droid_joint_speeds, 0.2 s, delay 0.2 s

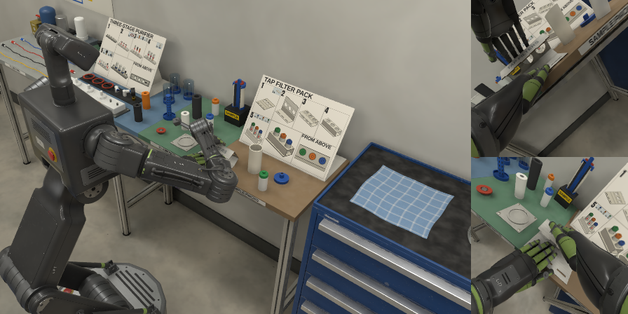R joints 63 47 -75 115 52 -63 51, 465 -108 907, -9 13 -99, 93 36 -4, 30, tips 56 104 75, 28 144 97, 4 153 102, -18 145 97, -40 123 85. L joints 20 3 -66 94 -36 -68 67, 446 -96 797, 44 -7 -90, -89 14 -44, 29, tips 55 -104 74, 26 -143 98, 4 -153 102, -18 -145 97, -40 -123 86. Torso joints 435. Base. Camera -447 -1160 1945, 58 55 -60, 71 -70 4

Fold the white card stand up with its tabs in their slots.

[-0.10, 0.03, -0.01, 0.07, -0.26, 0.07, 0.09, 0.68, 0.000, 0.000, 0.000, 0.005, 0.007, -0.007, 0.000, 0.000, 0.000, 0.000, 0.000, 0.000, 0.000, 0.000, 0.000, 0.02, 0.01, 0.03, 0.16, 0.07, -0.12, -0.13, 0.72, 0.000, 0.000, 0.000, 0.000, -0.001, -0.003, 0.000, -0.005, -0.005, 0.000, 0.000, 0.000, 0.000, 0.000, 0.000, 0.000, 0.000, 0.000, 0.00]
